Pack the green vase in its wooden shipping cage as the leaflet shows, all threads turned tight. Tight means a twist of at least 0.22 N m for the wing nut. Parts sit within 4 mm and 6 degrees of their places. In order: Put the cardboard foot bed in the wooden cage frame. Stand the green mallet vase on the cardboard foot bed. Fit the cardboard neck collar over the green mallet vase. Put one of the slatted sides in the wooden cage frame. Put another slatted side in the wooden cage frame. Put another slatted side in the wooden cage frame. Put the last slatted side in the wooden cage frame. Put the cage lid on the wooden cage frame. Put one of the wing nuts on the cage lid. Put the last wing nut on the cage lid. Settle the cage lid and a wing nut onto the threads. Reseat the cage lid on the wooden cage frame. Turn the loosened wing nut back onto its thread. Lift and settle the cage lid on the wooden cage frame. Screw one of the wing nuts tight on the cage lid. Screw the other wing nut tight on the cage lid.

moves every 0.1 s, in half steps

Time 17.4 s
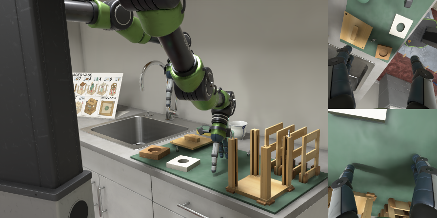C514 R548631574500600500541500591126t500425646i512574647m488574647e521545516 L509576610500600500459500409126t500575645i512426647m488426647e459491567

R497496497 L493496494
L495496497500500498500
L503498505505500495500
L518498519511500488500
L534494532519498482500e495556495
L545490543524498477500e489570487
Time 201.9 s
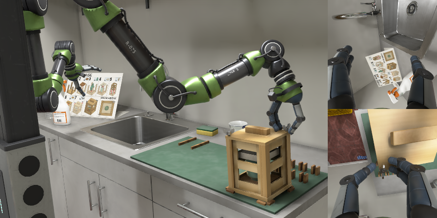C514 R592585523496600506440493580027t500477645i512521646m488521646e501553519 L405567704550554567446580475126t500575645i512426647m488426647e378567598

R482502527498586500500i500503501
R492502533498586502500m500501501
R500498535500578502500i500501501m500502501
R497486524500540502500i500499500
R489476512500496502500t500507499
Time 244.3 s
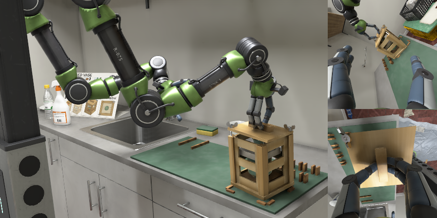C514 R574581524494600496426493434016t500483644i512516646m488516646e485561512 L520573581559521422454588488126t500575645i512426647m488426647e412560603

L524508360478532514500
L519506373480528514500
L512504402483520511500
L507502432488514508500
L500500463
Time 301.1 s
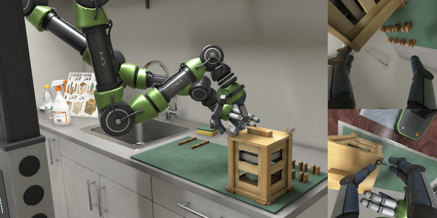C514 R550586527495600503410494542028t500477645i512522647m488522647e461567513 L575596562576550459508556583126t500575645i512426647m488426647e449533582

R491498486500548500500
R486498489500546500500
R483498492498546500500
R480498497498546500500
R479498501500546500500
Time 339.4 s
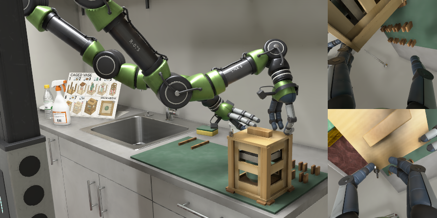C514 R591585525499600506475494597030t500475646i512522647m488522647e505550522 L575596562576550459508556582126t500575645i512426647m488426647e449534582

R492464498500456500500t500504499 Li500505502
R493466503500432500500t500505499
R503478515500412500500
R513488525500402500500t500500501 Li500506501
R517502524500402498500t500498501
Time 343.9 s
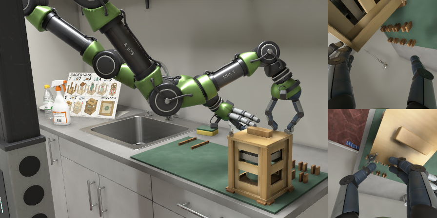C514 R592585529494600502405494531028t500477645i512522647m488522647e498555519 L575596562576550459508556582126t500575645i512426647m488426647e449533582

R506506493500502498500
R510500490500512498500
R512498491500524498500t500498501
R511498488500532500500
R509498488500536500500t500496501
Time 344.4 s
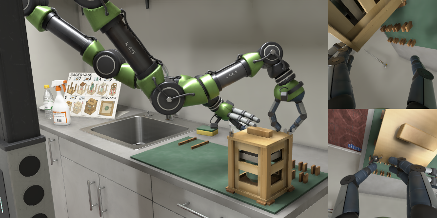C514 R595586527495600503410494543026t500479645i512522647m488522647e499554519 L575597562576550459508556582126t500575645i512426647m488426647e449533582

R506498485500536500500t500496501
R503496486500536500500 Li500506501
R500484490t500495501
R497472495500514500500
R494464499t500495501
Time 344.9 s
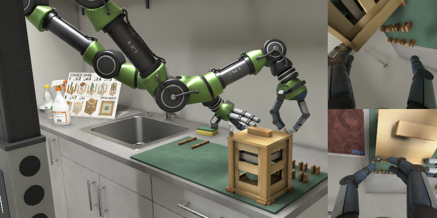C514 R596584526495600504419493558029t500476646i512522647m488522647e502552519 L576597562576550459508556583126t500575645i512426646m488426647e449533582

R492464498498500500500t500503501i500496500m500496500
R492474498498488500500t500505500i500495500m500495500 Li500506503
R496486499500474500500t500507499i500495500
R501496496500454500500t500505498i500498499
R501502494500442500500t500512495i500492497m500492497 Li500504502
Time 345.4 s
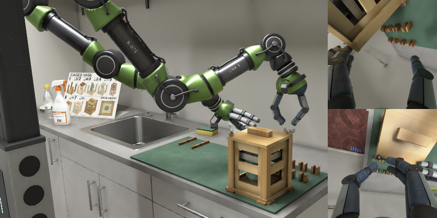C514 R596580525495600503410494544018t500482645i512517646m488517646e502552519 L575596562576550459508556582126t500575645i512426647m488426647e449533582

R502502492500442500500t500504499i500497499m500497499
R499502494500452500500t500508497i500493498m500493497
R499498496500470498500t500511496i500490497m500491497
Rt500498501i500501501m500501501
Rt500492504i500506503m500506503
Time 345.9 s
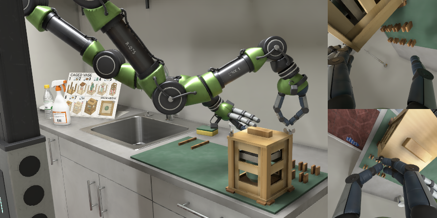C514 R596580524494600501402494518002t500491642i512509644m488510644e501553517 L575596562576550459508556582126t500575645i512426647m488426647e449533582

hold
hold
R496508499500492500500
R496518499500484500500i500501500
R496528499
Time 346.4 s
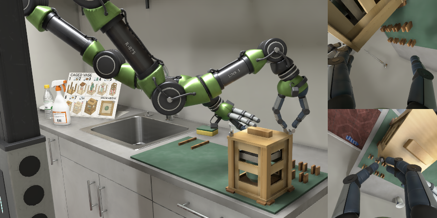C514 R596582524494600501401494513016t500483646i512516647m488516647e500553517 L575597562576550459508556582126t500575645i512426647m488426647e449533582

R496526501500492500500 Li500505501
R496520501
R496510501500504500500
R498504500500524500500
R500498500500548500500
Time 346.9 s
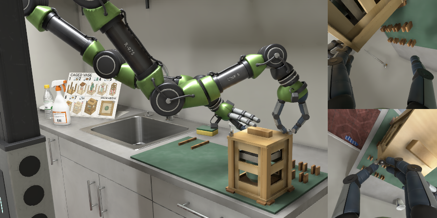C514 R596586524494600501402494518016t500483646i512516647m488516647e499554516 L575597562576550459508556582126t500575645i512426646m488426647e449533582

R500498500500566500500
R500498500500574500500
R500498498500576500500 Li500504502
R500496498500576500500
R500498498498576500500
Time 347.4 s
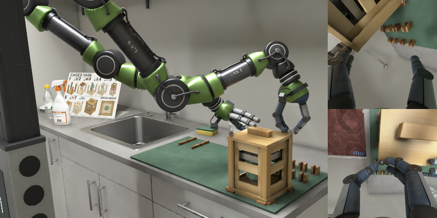C514 R597586524495600505425493566016t500483646i512516647m488516647e503552519 L575597562576550459508556583126t500575645i512426646m488426647e449533582

R498496498498576500500
R498496498498576500500
R498498498500568500500t500501499
R498498498500534500500 Li500505502
R498496500500496500500
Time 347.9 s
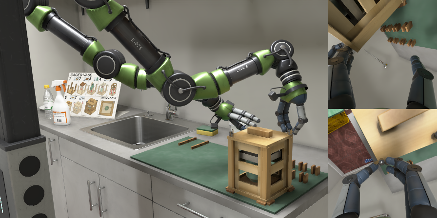C514 R597586523498600506459494591016t500483645i512516647m488516647e508548521 L575597562576550459508556582126t500575645i512426647m488426647e449533582

R496496501500472500500
R496496501500468500500
R496496501500478500500
R498492502t500501500
R498484502
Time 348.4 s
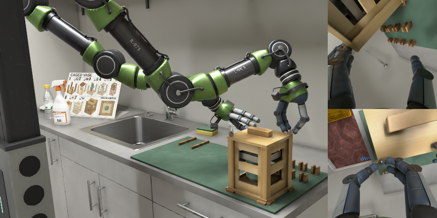C514 R597585524497600505445494583016t500483645i512516647m488516647e506549520 L575597562576550459508556582126t500575645i512426647m488426647e449533582

R496474501
R496470501t500499500
R496472499500498500500
R497480497500486500500
R495490497500470500500
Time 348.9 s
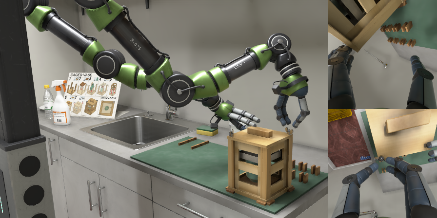C514 R597581523496600505441494581016t500483645i512516647m488516647e507549521 L575597562576550459508556582126t500575645i512426647m488426647e449533582

R493496494500446500500
R492500492500430500500
R492498492500418498500
R492500492500418498500
R494498492500428498500
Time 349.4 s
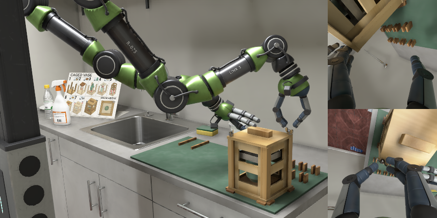C514 R596581522494600503408494540017t500483645i512516647m488516647e502552518 L575597562576550459508556582126t500575645i512426647m488426647e449533582

R493498494500444498500
R495498497500466500500
hold
hold
hold
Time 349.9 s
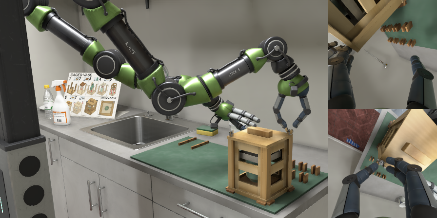C514 R595581521494600501402494521017t500482645i512516647m488516647e500553516 L575597562576550459508556582126t500575645i512426647m488426647e449533582

R498508500500494498500
R498518500500488498500
R496528499500488500500
R496528499t500503500i500496500m500496500 Li500504502
R496520499t500504500i500495500m500495500
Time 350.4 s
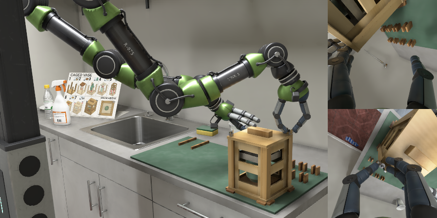C514 R595585521494600501401494515014t500484645i512515647m488514647e499554515 L575597562576550459508556582126t500575645i512426647m488426647e449533582

R498510500500502500500i500495500m500495500
R496502501500520498500t500504501i500496500
R496498501500540498500t500505498i500496498m500496498
R494498501500556500500t500514493i500489495m500487494
R494498501500560500500t500522488i500484492m500481491 Li500505501
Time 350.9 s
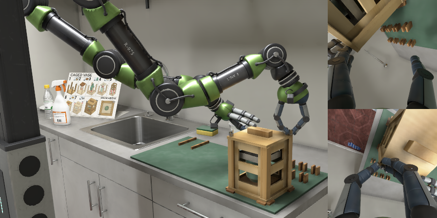C514 R595586521494600503407494536006t500486645i512505644m488514647e499554516 L575597562576550459508556582126t500575645i512426647m488426647e449533582

R493498503500562500500t500520490i500488495m500482492
R491498502500564500500t500520490i500493497m500480491
R491496502500564500500i500498499m500479490
R491496502500564500500t500519490
R493496505498564500500
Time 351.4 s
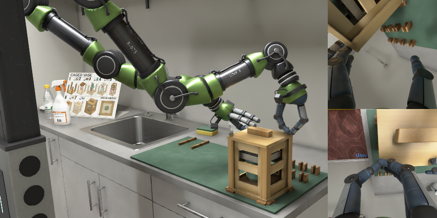C514 R595586521496600505432494573002t500487644i512499641m488514647e502552518 L576597562576550459508556582126t500575645i512426646m488426647e449534582

R493498505498566500500
R493496505500566502500
R493496505500562500500
R495498505500546500500t500521489i500497498m500476489 Li500504502
R495498503t500522489i500496498m500475489
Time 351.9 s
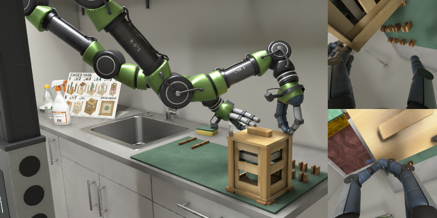C514 R595586522499600506466494594003t500487644i512498641m488515647e505550520 L575597562576550459508556582126t500575645i512426646m488426647e449534582

Rt500522488m500474488
Rm500475488
R495496503m500476489
R495496503500500502500t500517492i500498499m500482493
R496496501500480502500t500506498i500499500m500494498
R496498501500456500500t500499500i500501500m500501500
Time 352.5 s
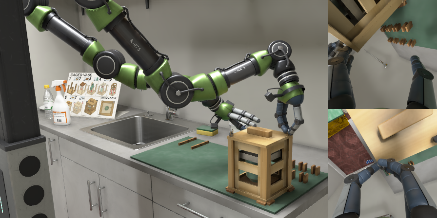C514 R595586522498600506461494592003t500486645i512499641m488515647e506549520 L575597562576550459508556582126t500575645i512426647m488426647e449534582

R498498500500444500500t500498500i500502500m500502500
R498496500500446500500t500497500i500503500m500504500
R498496500500464500500m500503500
R498492500
R498484500
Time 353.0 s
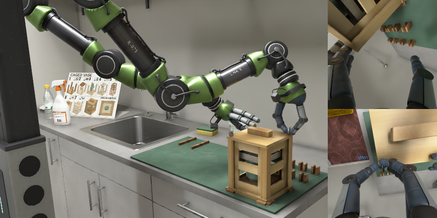C514 R595586522496600505436494576010t500483645i512502642m488518647e503552519 L575597562576550459508556583126t500575645i512426647m488426647e449533582

R498474500t500502500i500500499
R496470499
R496470499
R496480499t500499500i500509503m500499500
Rt500498501i500512505
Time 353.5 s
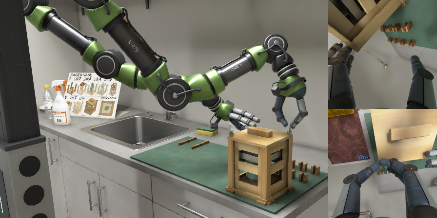C514 R595581522496600505436494576010t500485645i512506642m488518647e504551519 L575597562576550459508556582126t500575645i512426647m488426647e449533582

Rt500497501i500512505
Ri500508503
hold
R496496501i500503501
R490490498500498500500 L494496501
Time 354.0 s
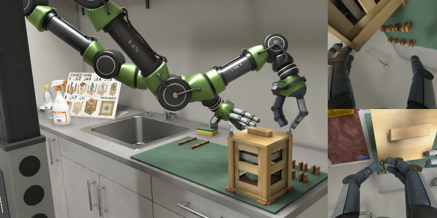C514 R594581522496600505436494577018t500482645i512516646m488517647e504551519 L575597562576550459508556582126t500575645i512426647m488426647e449533582

R481484492t500496500i500505500m500504500 L494490501
R459478480500496498500t500487500i500513500m500512500 L488480506500498502500
R436476467503496497500t500480500i500520500m500520500 L480470508495496505500
R408478452503494497500t500475500i500526500m500525500 L463462516486492509500i500501500
R389482439503494497500t500473500i500528500m500527500 L446460518476488515500i500497499
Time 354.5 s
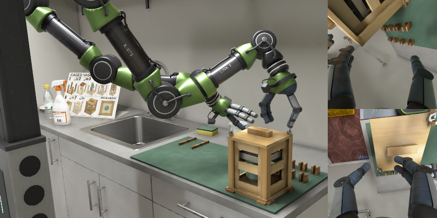C514 R583577516498600506433494574062t500460646i512539647m488538647e496556517 L572592564576551459503560580126t500575645i512430648m488426647e445538583

R377488435503492497500t500472500i500528500m500528500 L429464523464482523500
R374492434505492497500t500472499i500524500m500528499 L421468523457480527500i500497499
R376494434505492497500t500481500i500518500m500523499 L415472521452482532500
R377494435505494497500t500488500i500513500m500513499 L415474520449484533500
R385494439503494497500t500494499i500509499m500506499 L414474515447488533500
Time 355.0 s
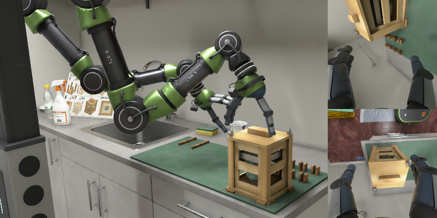C514 R557575502501600509429494570126t500427646i512571647m488573647e474564511 L555586568571553453478580556126t500575645i512426647m488426647e434548589

R394494443502494498500t500497499 L415472511445492533500
R418494456502494498500m500501500 L417472505444496530500
R441496470t500499500 L420472502442500530500
R469498485 L421474494442504528500
L425474489440508527500
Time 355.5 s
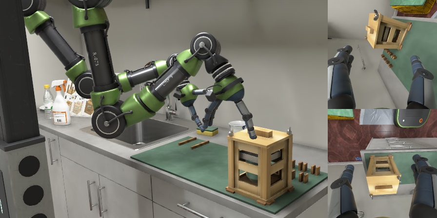C514 R543574494502599511427494568126t500424645i512574647m488574646e459567510 L538580568561544434458588520126t500575645i512426647m488426647e427553595

L426476483441514523500
L429476478442518521500
R496498499 L434476477445520516500
L440478476450520513500
L453482481461516509500
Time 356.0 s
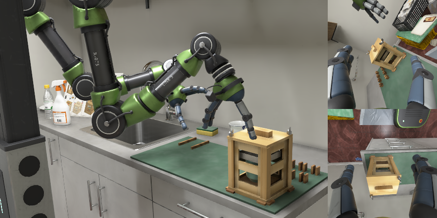C514 R543575494501599511427494568126t500424645i512574647m488574647e459567510 L523575563547521414446584491126t500575645i512426647m488426647e422556599

L467486484472512506500
L479492491
hold
L496498501498502500500
hold
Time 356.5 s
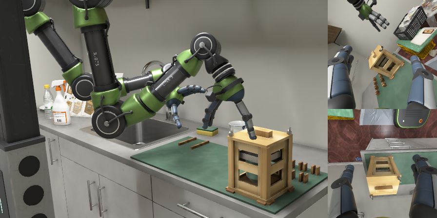C514 R543575494501599511427494568126t500424645i512574647m488574647e459567510 L520574561543514411444582486126t500575645i512426647m488426647e421556600

hold
R496504507507502497500
R495514513515506495500
R492530525528510492500
R490544535540514489500
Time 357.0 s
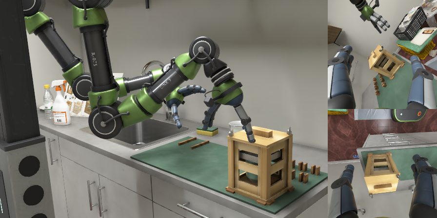C514 R543578497505598521429489570126t500424645i512574647m488574647e457567510 L520574561542514410444582486126t500575645i512426647m488426647e421556600

R488556544551518485500
R486562552557522482500
R487566557562524481500
R487570558564524480500
R487570558564524480500
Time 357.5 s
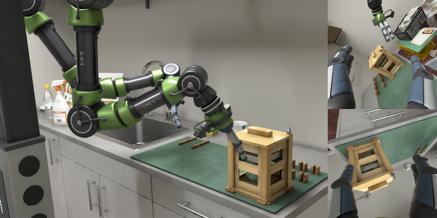C514 R542592509523579557438466571126t500424645i512574647m488574647e441567514 L520574561542514410444582486126t500575645i512426647m488426647e421556600

R487570558564524480500
R491566555559524483500
R494564554553522483500
R501554548540516487500
R505546540527510490500
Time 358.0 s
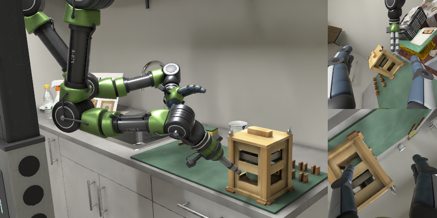C514 R541604521541548578443447562126t500425645i512574647m488574647e429564520 L520574561542514411444582486126t500575645i512426647m488426647e421556600

R510530529515506495500
R508520520
hold
hold
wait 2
R501502504
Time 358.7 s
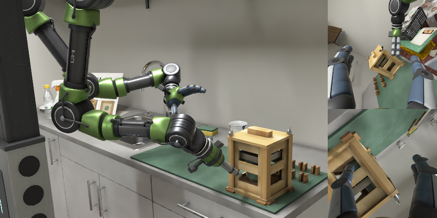C514 R543608525543544579444444561126t500425645i512574647m488574647e428564519 L520574561542514411444582486126t500575645i512426647m488426647e421556600

R506506510
R512512517
R518516521
R519518523
R517518522
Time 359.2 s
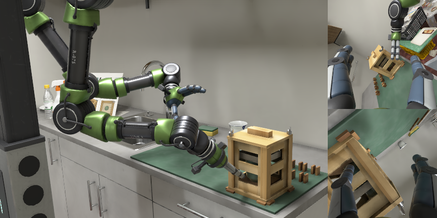C514 R546611528543544579444444561126t500425645i512574647m488574647e430564517 L520574561542514411444582486126t500575645i512426647m488426647e421556600

R514514520
R511512515
R508510512
R504510509
R503508507
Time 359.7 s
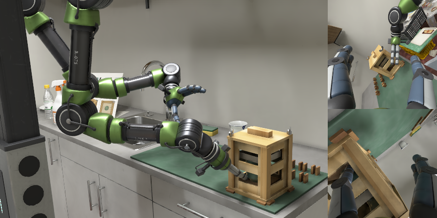C514 R549614531543544579444444561126t500425645i512574647m488574647e432565515 L520574561542514411444582486126t500575645i512426647m488426647e421556600

R501506504
R500506502
R498506502 L498500500
R498506502
hold
hold
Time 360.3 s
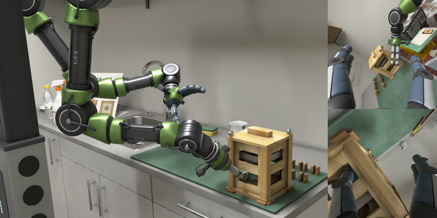C514 R550615531544544579443446562126t500426646i512574647m488574647e432565514 L520574561542514410444582486126t500575645i512426647m488426647e422556600

L498498500
R499504504t500498499
hold
R501504504t500497499
hold
R501502504
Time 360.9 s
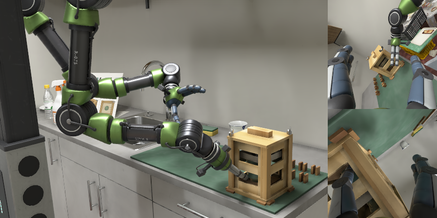C514 R550615532544544578443446562126t500426646i512574647m488574647e432565514 L520574561542514411444582486126t500575645i512426647m488426647e422556600

hold
R501502504t500497498
hold
hold
Rt500497499
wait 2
R498502502502498500500
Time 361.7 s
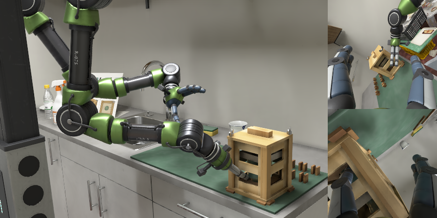C514 R551614532543544579443446562126t500425645i512574647m488574647e433565514 L520574561542514411444582486126t500575645i512426647m488426647e421556600

R498500500
R495498497504498499500
R493496494507498495500
R490496490508496492500
R489496485509496490500
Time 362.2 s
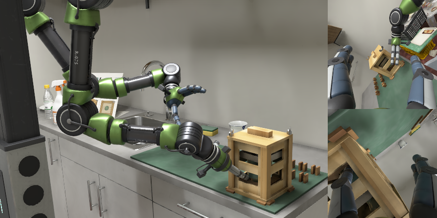C514 R550614531543540581441445559126t500423645i512574647m488574647e432565515 L521574561542514411444582486126t500575645i512426647m488426647e421556600

R490498479509496488500
R494498474511498486500t500501500
R500500473511498486500t500502501
R504500474509498486500
R508502481507498489500
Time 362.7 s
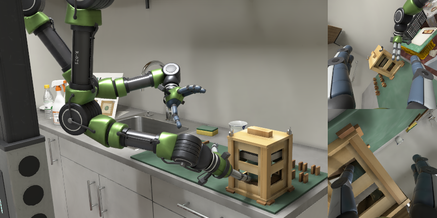C514 R550614526545530584434447554126t500424645i512574647m488574647e434565517 L520574561542514411444582486126t500575645i512426647m488426647e421556600

R509500490
R507500497503500497500
R503498503
R501498504
R501498504
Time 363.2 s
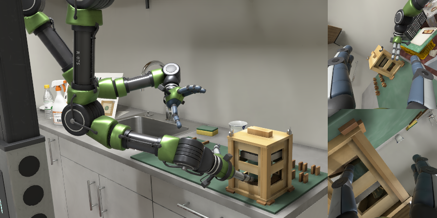C514 R551614526546527585433448553126t500425645i512574647m488574647e436566516 L520574561542514411444582486126t500575645i512426647m488426647e421556600

R501498504
hold
R500498502t500501500
hold
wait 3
R500498502
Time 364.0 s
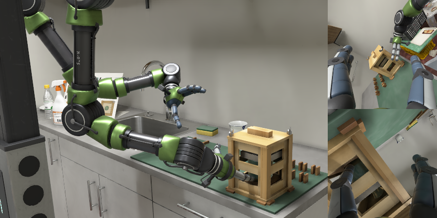C514 R552614526546527585433448553126t500425645i512574647m488574647e436566516 L520574561542514411444582486126t500575645i512426647m488426647e421556600

hold
hold
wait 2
R496496499
R495496497
R491494494
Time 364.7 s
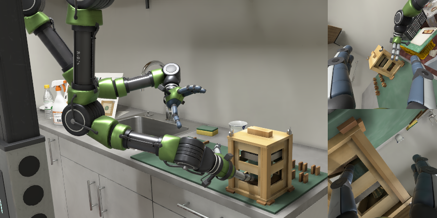C514 R552614526546527585433448553126t500425645i512574647m488574647e436566516 L520574561542514411444582486126t500575645i512426647m488426647e421556600

R488492491
R485490486
R480486481
R475484476
R468480468
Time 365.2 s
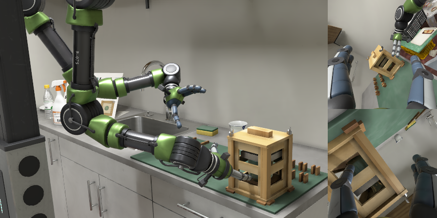C514 R548612522546527585433448553126t500425645i512574647m488574647e435565518 L520574561542514411444582486126t500575645i512426647m488426647e421556600

R465478465
R468480468
R475484476
R485490486
R492494492
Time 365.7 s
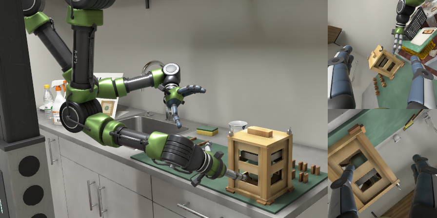C514 R543608517546527585433448553126t500425645i512574647m488574647e434565521 L520574561542514411444582486126t500575645i512426647m488426647e421556600

hold
hold
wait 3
R491490494 L500504500503500495500
R484482488498500502500 L504510499509502488500
R480472479491498504500 L511518498518504477500
